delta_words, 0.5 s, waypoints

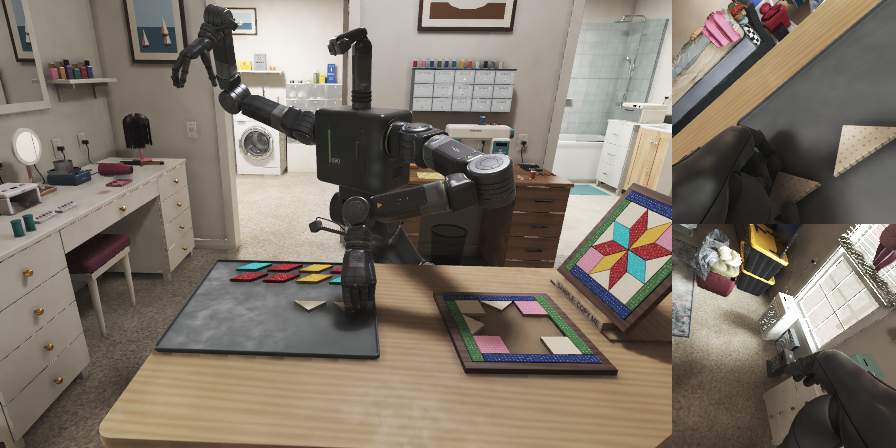R -436 40 1368, 0 100 0, -67 0 -74, 96, tips 15 -12 123, 21 106 124, 4 106 125, -13 107 122, -28 104 102. L 37 509 808, 0 100 0, 6 0 100, 21, tips 16 -21 106, 17 -71 108, 6 -43 73, -10 -41 65, -21 -39 59. Base. Camera 514, 0 35 94, 100 -1 0

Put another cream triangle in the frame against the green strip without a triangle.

R right 0 tipaway 0 L up 11 close 3t500499500i500503499m500500497r500500498l500500498 B500500500
